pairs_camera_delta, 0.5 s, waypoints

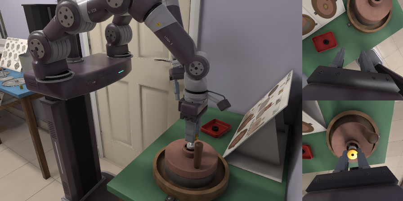R 129 108 653, 1 91 40, -54 35 -77, 29. L 137 -16 869, 11 99 4, -98 11 -19, 46. Base. Camera 515, -1 -91 -41

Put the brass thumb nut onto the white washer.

R: position x=+0 y=+13 z=+7 rotation rx=+0.0 ry=+0.0 rz=-0.1 grip=-10 | L: position x=+0 y=+0 z=+0 | base forward=+0 left=+0 turn_left=+0.0
